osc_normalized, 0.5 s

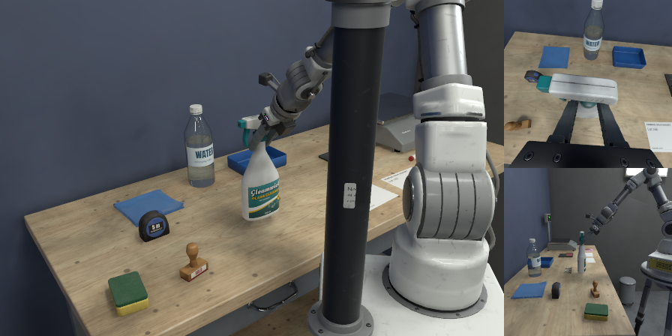R 460 328 232, 45 46 -77, 71 -71 -1, 33. Camera -586 169 654, 90 15 -42, 16 -99 -3

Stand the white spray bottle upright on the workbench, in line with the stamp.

[-0.045, -0.478, -0.118, 0.000, 0.000, 0.000, 1.00]
